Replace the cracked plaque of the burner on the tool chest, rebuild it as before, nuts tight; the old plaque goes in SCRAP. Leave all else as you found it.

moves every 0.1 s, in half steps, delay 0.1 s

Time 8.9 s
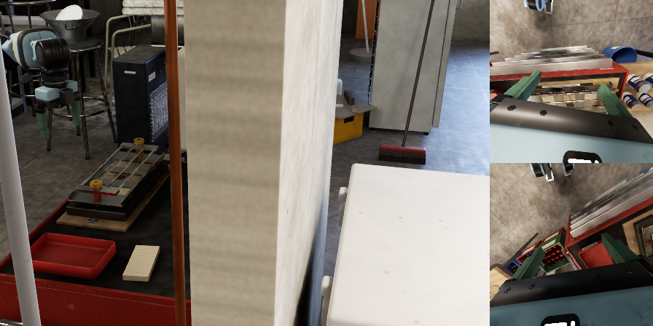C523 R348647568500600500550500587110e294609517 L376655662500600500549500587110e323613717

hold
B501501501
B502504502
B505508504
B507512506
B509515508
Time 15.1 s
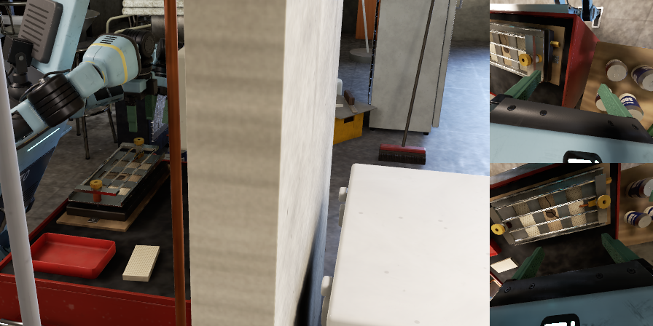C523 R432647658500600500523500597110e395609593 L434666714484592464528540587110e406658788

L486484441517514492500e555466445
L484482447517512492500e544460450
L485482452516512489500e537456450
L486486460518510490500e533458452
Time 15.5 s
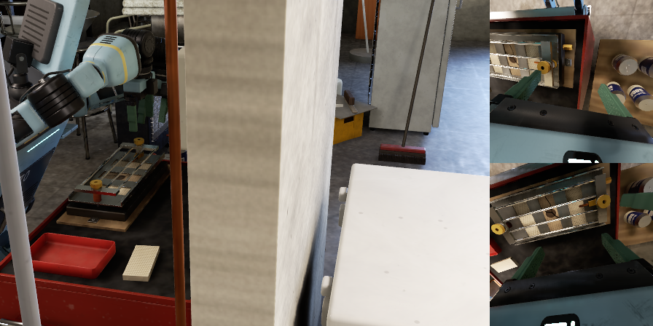C523 R432647658500600500523500597110e395609593 L431662700486596477539527588110e418651776

L487484465516508489500e524456456
L488488471516506489500e518458461
L489490476514504490500e513462465
L491490480513504492500e511468469
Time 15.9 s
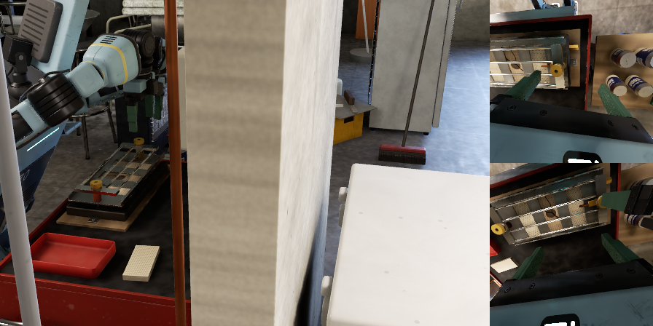C523 R432647658500600500523500597110e395609593 L428659693493599491547511588110e423641766

L493492486510504492500e506472476
L495496490506502494500e504482483
L497496493504500498500e502488489
L499498497501500498500
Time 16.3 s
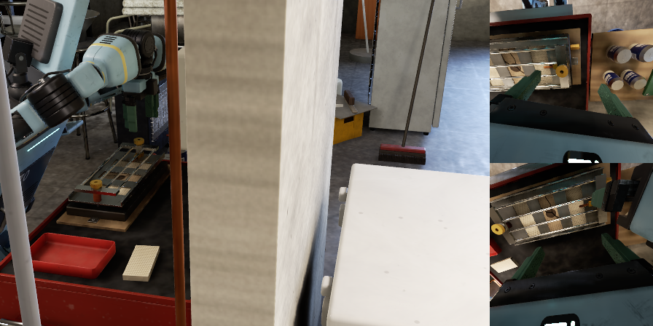C523 R432647658500600500523500597110e395609593 L426658689499600499549501587110e425635760

hold
hold
hold
R494500472500500500460
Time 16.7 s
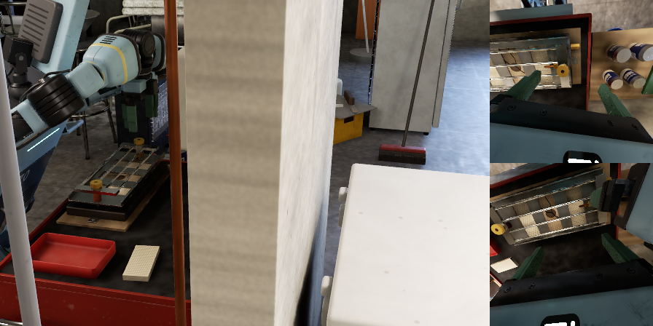C523 R432647658500600500523500597110e395609593 L426657689500600500549500587110e425634760

R488500442500500500460 L500500500502500501500e494486501
R482500414502502501460 Le494486501
R478500402502510501460
R477504414500542500465
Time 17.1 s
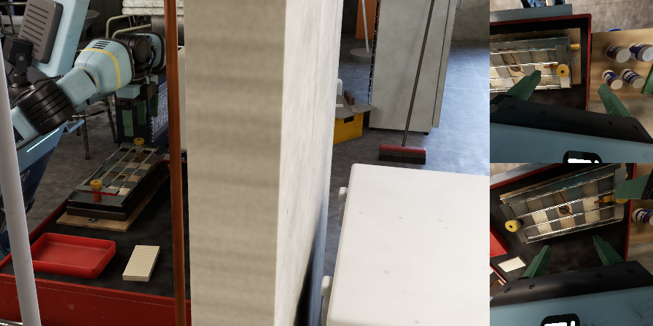C523 R428648641500600501526499597066e392610576 L426657689500600500549500587110e424633760

R478508438499578502500e464486441 L500500500500504500460
R480512461499596502500e463476464 L498502499500526500460e494484506
R483512475499600502500e466474478 L498502499500550500460e485470509
R486512481499602502500e471476486 L498502496498574499460e485470509
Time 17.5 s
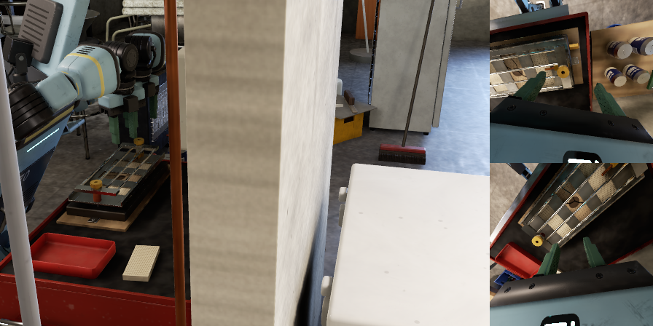C523 R424650632500600500574500568045e386607567 L426658688500600501560500580086e424632760

R488512482500602500500e470476488 L499504494498592499466e487478506
R486514481500600500500e480492483 L500506496500596500500e497492501
R486512481500598500500e492506478 L499506497500596500500
R489512481500598500500e495510478 L499504494498596499500e502502497
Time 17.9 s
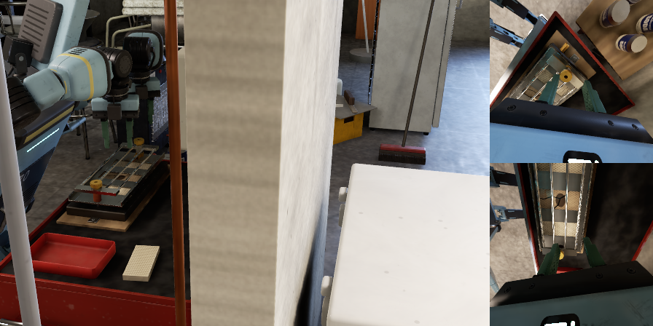C523 R421652628500600500600500498045e380603564 L426659688500600501597500525045e422627762

R488512482500598500500e497512479 L499506494498594499500
R486512481500598500500e494510480 L498504496500594500500e501498498
R488510482500598500500e491508480 L499504497500596500500e499498497
R488512482500598500500e496512481 L500504496498596499500e502504497
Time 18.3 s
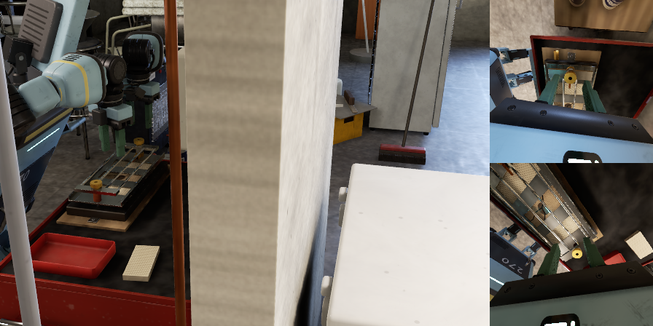C523 R418655623500600500565500424045e378606557 L426660687500600501585501447045e422628761

R486512484499596502500e497516479 L499506494498594499500e501500498
R488512482500596500500e494512480 L499506494500594500500
R486512481500598500500e492512478 L498504496500596500500e505504496
R486512481500598500500e492514478 L499504494498596499500e501498498
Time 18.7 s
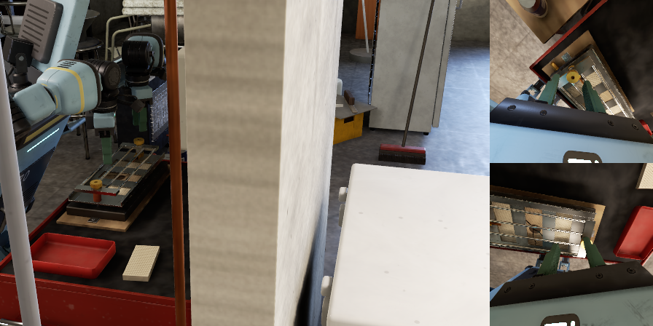C523 R415658619500600500498500400045e377609553 L425661686499600501528501404045e423629760

R486512481500600500500e491512480 L499506494498598499500e502504497
R486512481500602500500e492514478 L499506497500600500500e502500497
R487512480500602500500e490510479 L499504497500600500500e502502497
R487514480499602502500e491512480 L499504494498598499500e502504497
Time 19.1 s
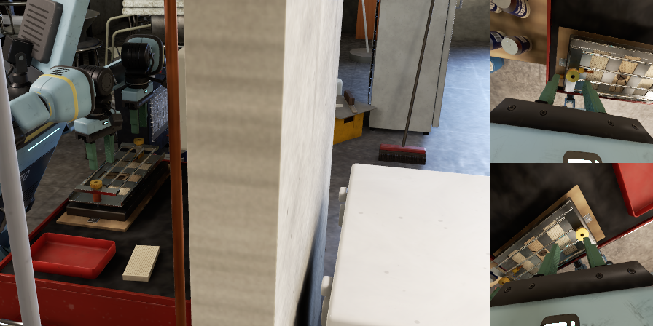C523 R412660616500600500437500423045e375611549 L425662685500600501464500407045e423629759

R486512481502602501500e494520480 L498506496498598499500e502502497
R488518485500586500500e496520481 L499512497500584500500
R492530490500558500500 L499526497500556500500
R496528495500532500500 L500526500500530500500
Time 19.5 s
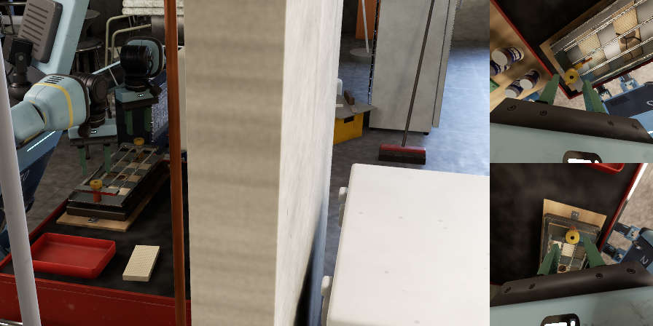C523 R409665612500600500401500484045e373615544 L425665684500600501413500452045e425631758

R498512499500514500500 L500512500500512500500
R500502500
hold
hold
R500510500 L499518502e497502508
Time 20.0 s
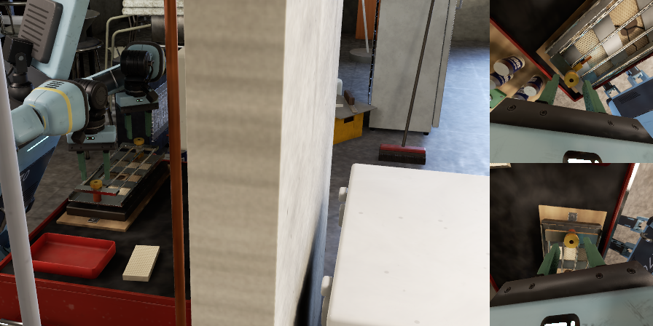C523 R409667612500600500401500490045e373615544 L425667684500600501410500456045e425633758

R498520499 L499532502498500499500
R499522497 L499524502
R501518498502500501470 L500508500500500500470
R500512500
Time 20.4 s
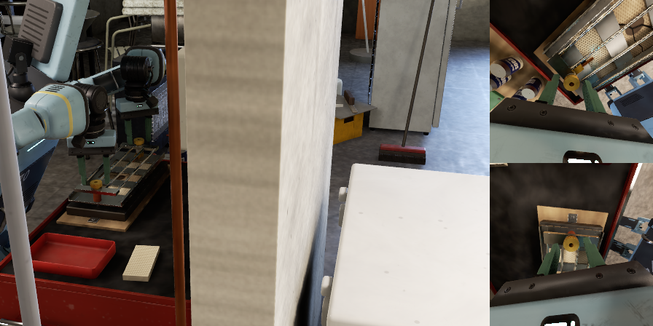C523 R409671612500600500401500490044e374617543 L425671684500600500410500456045e425634760

L498500499
R500500500
hold
hold
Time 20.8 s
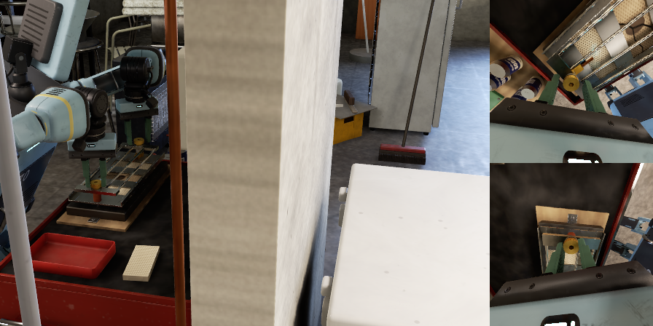C523 R409672611500600501401500489026e374618543 L424671684500600500410500456041e425634760

hold
L500500500
R500500500498492499500 L500500500500492500500
R500500500498450499500 L500500500499450502500
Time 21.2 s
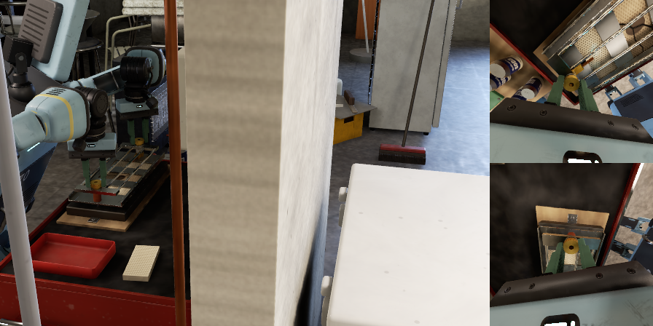C523 R409672611500600501401500489026e374618543 L424671684500600500410500456028e425634760

R500500500500406500500 L500500500499406502500e490482508
R500500500500386500500 L500500500499386502500
R500500500500384500500e512524496 L500500500499382502500e488476504
R500500500500382500500 L500500500501382503500
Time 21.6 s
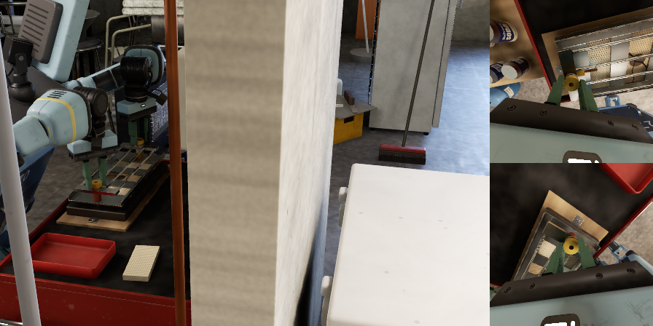C523 R409672611500600500423500436026e376622542 L424671684500600500449500414028e424631760

R500500500500382500500 L500500500501382503500e489476502
R500500500500382500500 L498500499499382502500
R500500500500382500500e513524499 L499500497500382500500e487476501
R502500501500382500500 L499500497502382501500
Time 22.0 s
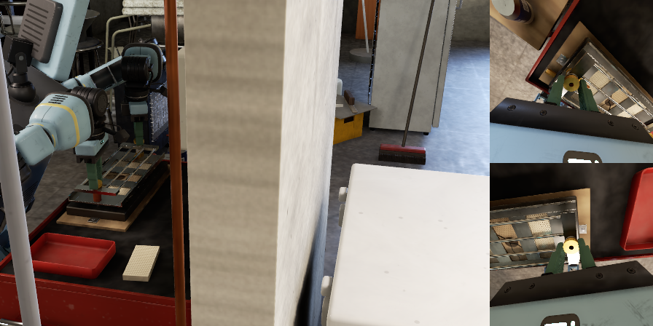C523 R409672611500600500501500400026e379628541 L425671684500600500535500406028e421626761

R502500501500382500500 L499500497501382503500e488476500
R502500501500382500500 L499500497501384503500
R502500501500382500500e511522502 L499500497501382503500e487472499
R502500501500382500500 L499500497501382503500
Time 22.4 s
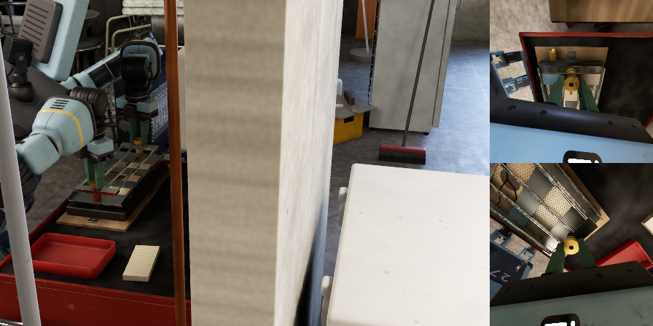C523 R409672611499600500585500447026e382635542 L425671684500600500598500479028e418619762

R500500500500382500500 L499500497501384503500e485472497
R500500500500382500500 L499500497501384503500
R500498500500382500500e509522504 L498500496499382502500e483474496
R500498500500384500500 L498500496499382502500
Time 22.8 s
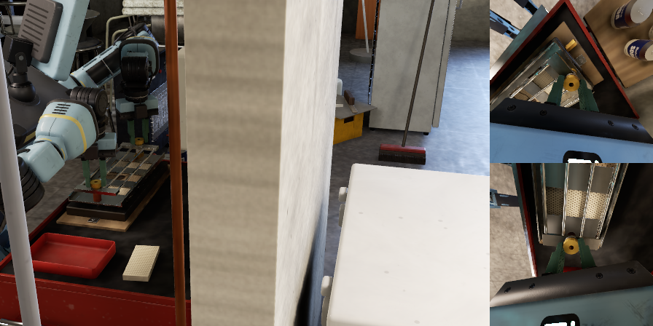C523 R409672611499600500597501522026e384639542 L425671684500600500584500554028e415615761

R500498500500382500500 L498500496499382502500e480468494
R500498500501382498500 L498500496499384502500
R500498500501382498500e508520505 L498500496501382503500e479468491
R500498500500382500500 L498500496501382503500
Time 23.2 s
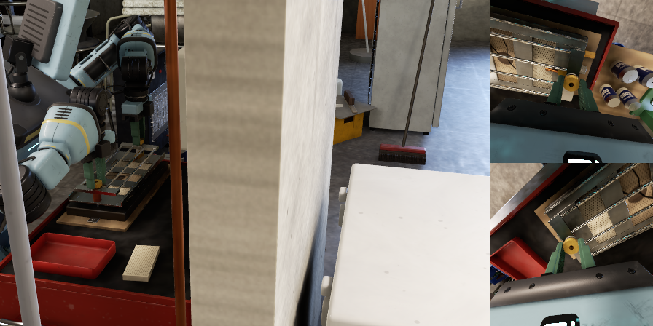C523 R409672612500600500544500590026e387644543 L425671684501600500512500599028e411608760

R500498500500384500500 L498500496499382502500e493490496
R501498498500382500500 L498500496499382502500e501502498
R501498498500390500510 L498500496501392503510e504504498
R501498498500432500509 L498500496501432503507
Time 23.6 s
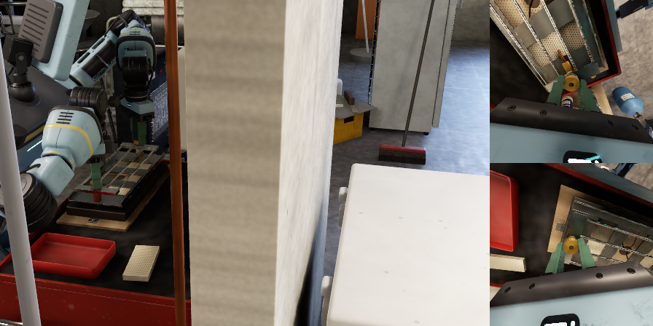C523 R409671612499600500449500586026e389651545 L425671684500600500423501564028e409605759

R501500498500476500500
R500502500
R499500502500508500500e494488494 L500500500500508500500e508510503
R499500502500550500500e480452483 L500500500498550499500e530542510
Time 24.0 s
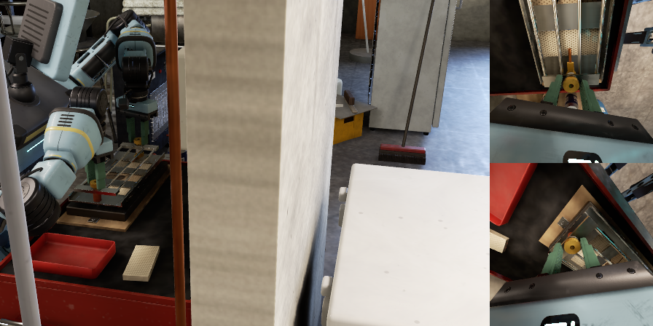C523 R409671611499600500433500574035e390651546 L424671684500600500412500547035e409605759

R500500500500594500500e475446479 L502500501499594497500
R500500500500614500500 L502500504499614497500
R500500500500618500500e489474495 L500500500500618500500
R500500500500618500500 L500500500500618500500
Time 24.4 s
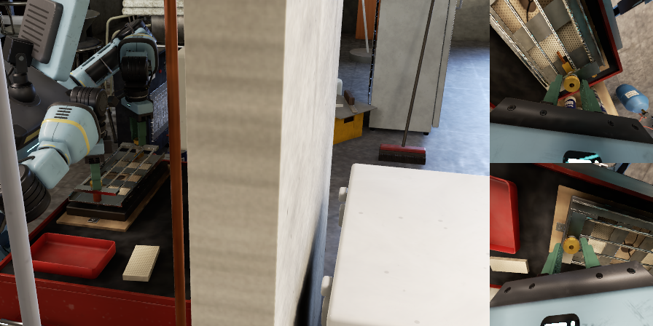C523 R409671612500600500485500599035e386643543 L425671684501600500453501588035e414613761

R500500500502618501500e487476494 L500500500498616499500
R500500500502618501500 L500500500498618499500
R500498500500618500500 L500500500499618497500e513522499
R500500500500618500500 L502500501499618497500
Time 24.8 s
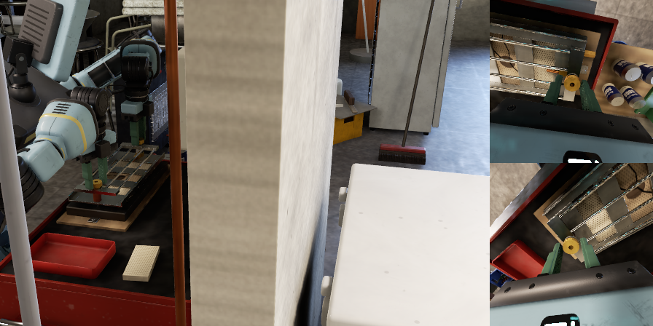C523 R409671612499600500567500574035e384637542 L424671684500600499538501592035e418621762

R500500500500618500500e486472496 L499500502501618498500e513522499
R500500500500616500500 L500502500500616500500
R500500500500618500500 L500500500500618500500e511520498
R500500500500618500500 L502500501498618499500
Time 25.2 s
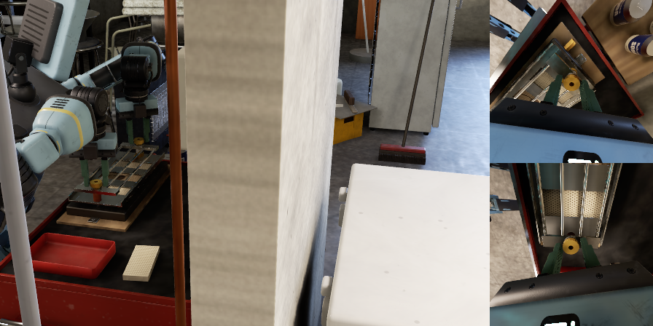C523 R409671611499600500600501494035e381632542 L424671684500600500596500528035e421626761

R500500500500618500500e484470499 L500500500499618497500
R499500502500616500500 L500500500499616497500e510520495
R498500499500618500500 L500500500501618498500
R500500500500618500500 L500500500500618500500e509520497
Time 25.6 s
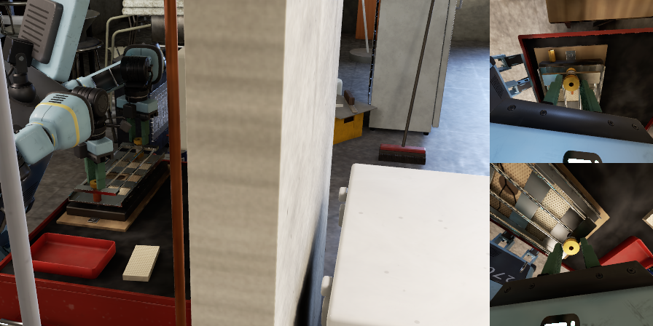C523 R409671611500600500549500413035e377624542 L425671684500600500576499435035e424632760

R500500500500618500500 L500502500500618500500
R499498502500618500500 L502500501498618499500
R500500500500616500500e484468506 L500500500498618499500e508520495
R500500500500618500500 L500500500499618497500
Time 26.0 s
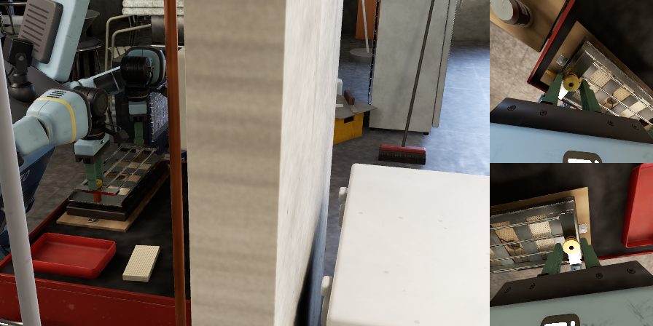C523 R409671611500600500473500404035e375620542 L425671684500600500508500400035e426636759

R500500500500618500500 L500500500499616497500
R500502500500618500500e486472510 L500502500500618500500e509522494
R500500500499608502500 L500500500500610500500
R500498500500568500500 L500500500500568500500
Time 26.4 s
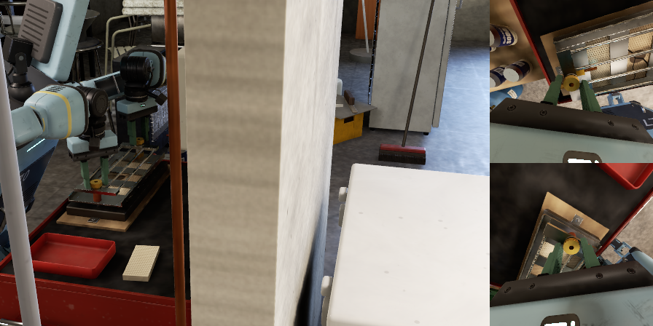C523 R409672611500600500405500470035e371612545 L425671684500600500421500439035e428641758

R500500500500524500500 L500500500500524500500
hold
R500500500
R500500500500500500480 L500500500500498500480
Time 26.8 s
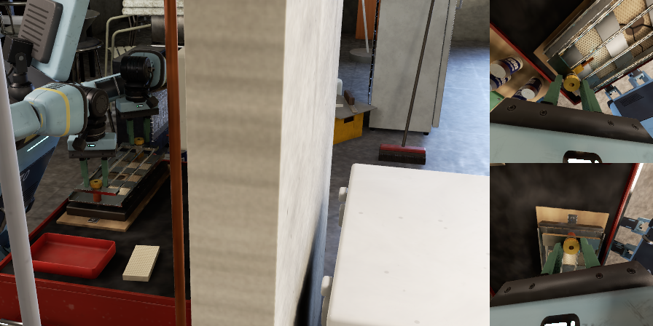C523 R409671611500600500401499490035e371611545 L424671684500600500410500457035e428642757

hold
R500500500
hold
R500500500500492500500 L502500501500492500500e495488504
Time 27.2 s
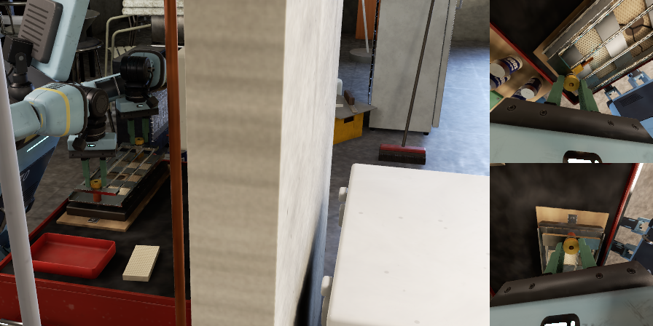C523 R409671611500600500401500490028e371611545 L424671684500600500410500456028e428642757

R500500500500450500500 L500500500500452500500e487466513
R500500500500406500500 L500500500500406500500
R500500500500386500500 L500500500502386501500e488470511
R500498500500382500500 L500500500502384501500
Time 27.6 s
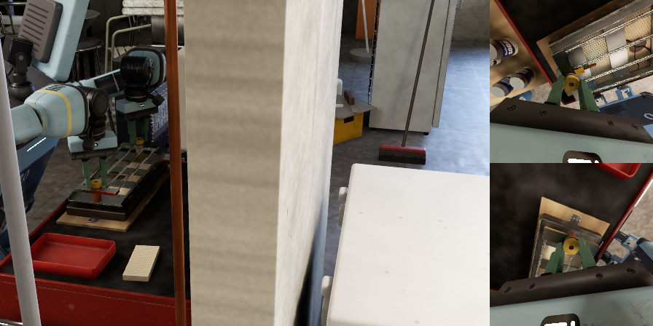C523 R409671611500600500411500455028e373614544 L424671684500600500432500427028e426637759

R500498500500382500500 L500500500502382501500
R500498500500384500500 L500500500502382501500e490474505
R500498500500384500500 L500500500500384500500
R500498500500382500500 L500500500500382500500
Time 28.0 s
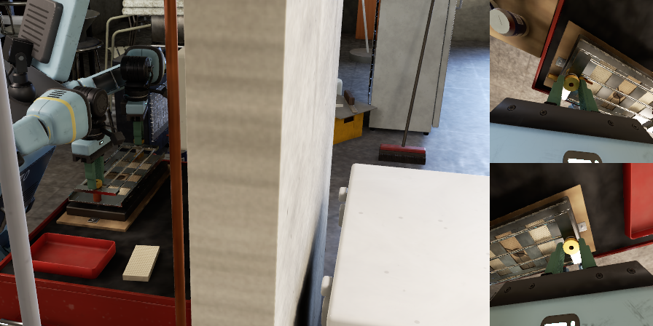C523 R409671611500600500479500402028e376622542 L424671684500600500514500401028e424632760

R500498500500382500500e511524498 L498500499501382503500e489476502
R500498500500384500500 L499500497501384503500
R500498500500388500500 L499500497501388503500
R502498501500394500500e512522500 L499500497501394503500
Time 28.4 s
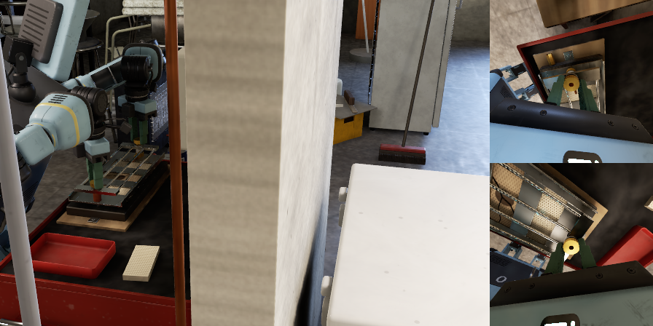C523 R409671611500600500562500422028e379628541 L425671684500600500585500448028e422627761

R502498501500392500500 L499500497501392503500
R500498500500386500500e511520502 L499500497501388503500
R500498500500384500500 L499500497501384503500
R500498500500384500500 L499500497501382503500
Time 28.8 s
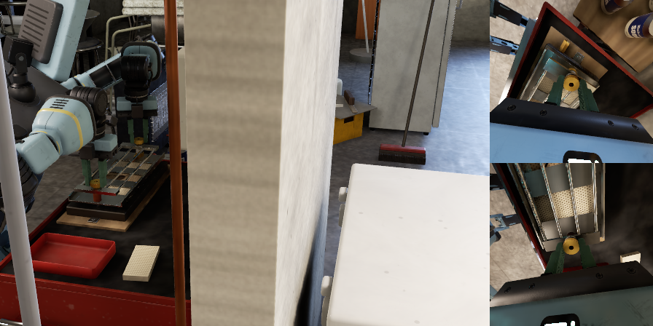C523 R409671611500600500600500493028e381633542 L424671684500600500596500527028e420623761

R500498500500382500500e512522503 L499500497499382502500e486474500
R500498500500382500500 L499500497499382502500
R500498500500382500500 L499500497499382502500e484472499
R500498500500382500500 L499500497499382502500
